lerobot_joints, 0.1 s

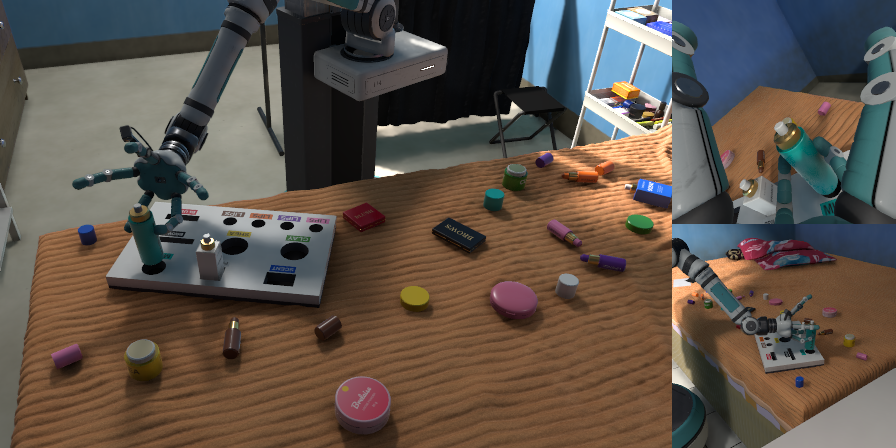R joints 77 56 81 -44 -51 -153, 379 -780 807, 71 -70 -8, -7 4 -100, 124, tips 0 -119 127, 110 -36 130, 27 38 146, -25 36 146, -112 -37 129. Torso joints 464. Base. Camera 1252 -1028 1398, -64 49 -59, 61 79 1
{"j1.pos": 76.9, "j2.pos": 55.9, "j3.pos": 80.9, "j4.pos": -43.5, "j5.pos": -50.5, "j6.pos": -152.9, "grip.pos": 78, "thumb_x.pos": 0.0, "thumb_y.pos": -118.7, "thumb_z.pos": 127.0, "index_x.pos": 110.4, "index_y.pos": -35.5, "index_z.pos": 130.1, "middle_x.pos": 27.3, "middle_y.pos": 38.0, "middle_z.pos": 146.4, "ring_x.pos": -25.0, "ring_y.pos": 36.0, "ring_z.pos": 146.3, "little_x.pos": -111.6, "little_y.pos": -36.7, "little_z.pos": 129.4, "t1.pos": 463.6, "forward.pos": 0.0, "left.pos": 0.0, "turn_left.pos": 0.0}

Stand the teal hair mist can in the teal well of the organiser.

{"j1.pos": 76.6, "j2.pos": 56.8, "j3.pos": 79.8, "j4.pos": -44.0, "j5.pos": -49.2, "j6.pos": -152.6, "grip.pos": 69, "thumb_x.pos": 0.0, "thumb_y.pos": -118.8, "thumb_z.pos": 126.9, "index_x.pos": 111.9, "index_y.pos": -35.8, "index_z.pos": 129.2, "middle_x.pos": 14.9, "middle_y.pos": 35.8, "middle_z.pos": 144.2, "ring_x.pos": -12.9, "ring_y.pos": 34.2, "ring_z.pos": 143.7, "little_x.pos": -111.5, "little_y.pos": -36.7, "little_z.pos": 129.5, "t1.pos": 463.6, "forward.pos": 0.0, "left.pos": -0.2, "turn_left.pos": 0.0}
